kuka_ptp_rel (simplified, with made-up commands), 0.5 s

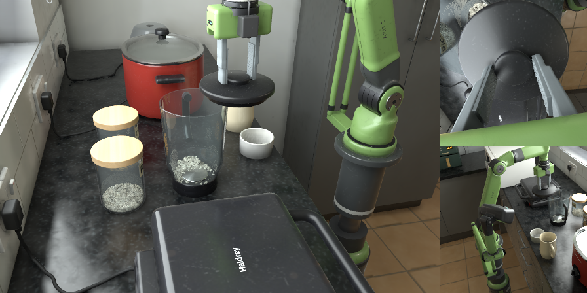R joints -11 18 71 -35 111 55, 389 78 259, -1 1 -100, -99 -17 1, 50. Camera 599 782 547, -21 -83 -52, -97 23 2

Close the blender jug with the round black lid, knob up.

PTP_REL {A1 4.29, A2 14.54, A3 -22.62, A4 -6.69, A5 12.11, A6 -10.94}
GRIP(40.1)
